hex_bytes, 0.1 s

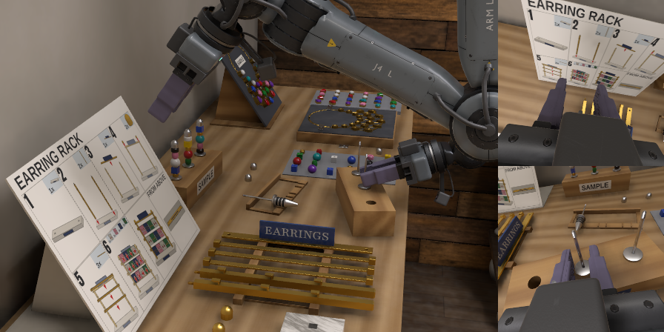R 247 573 1422, -94 34 9, 10 0 100, 24. L -116 315 1045, -56 82 12, 21 0 98, 40. Base. Camera 655, 0 36 93, 100 -1 0

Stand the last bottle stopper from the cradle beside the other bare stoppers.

8908007CE800800800BF1800800800800800800932800800800
